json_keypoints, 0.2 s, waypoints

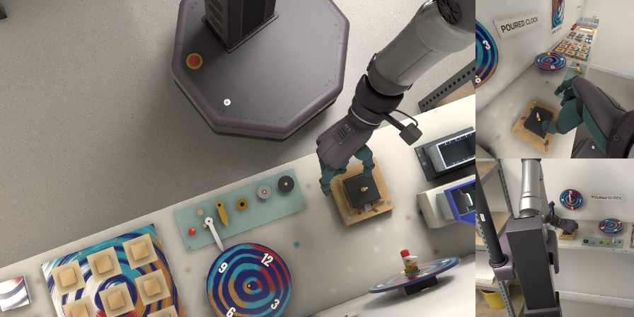R 448 -184 82, 52 -12 -84, -20 -98 1, 44, tips 15 6 124, 15 87 126, 6 43 74, -10 41 65, -21 39 59. Base. Camera 411 -420 1320, -10 8 -99, 61 79 1
{"arm": {"points": [384.9, -170.4, 183.8, 453.9, -152.8, 82.0, 441.3, -215.9, 82.8], "thumb": [15.2, 5.9, 124.4], "index": [15.2, 87.2, 125.5], "middle": [6.4, 43.3, 74.2], "ring": [-9.9, 40.8, 65.4], "little": [-21.0, 39.5, 59.4]}, "base": [0.0, 0.0, 0.000]}

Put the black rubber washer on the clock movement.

{"arm": {"points": [376.9, -202.7, 177.0, 439.1, -176.8, 72.6, 432.0, -240.7, 72.4], "thumb": [15.2, 5.7, 124.4], "middle": [6.4, 43.7, 73.4], "ring": [-9.9, 40.8, 65.1], "little": [-21.2, 39.6, 58.8]}}
